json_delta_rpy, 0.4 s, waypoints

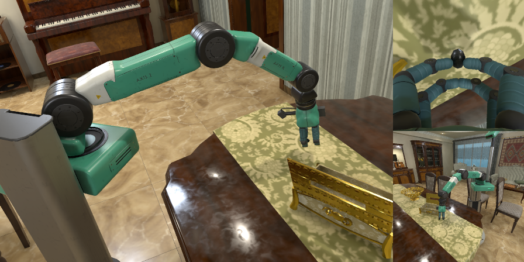R 515 -518 79, 14 -12 -98, 98 16 12, 13, tips 18 -15 132, 18 14 130, -18 5 132, -18 -6 132. Camera -454 -649 766, 73 42 -54, 42 -90 -14

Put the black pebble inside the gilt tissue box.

{"arm": {"position": {"x": -48.5, "y": -24.3, "z": 18.0}, "rotation": {"roll": 6.0, "pitch": 0.4, "yaw": -32.6}, "grip": 0.00, "thumb": {"thumb_x": 0.0, "thumb_y": 7.3, "thumb_z": -4.5}, "index": {"index_x": 0.0, "index_y": -10.4, "index_z": -5.2}, "middle": {"middle_x": 0.0, "middle_y": -12.4, "middle_z": -7.4}, "ring": {"ring_x": 0.0, "ring_y": 12.5, "ring_z": -7.5}}}
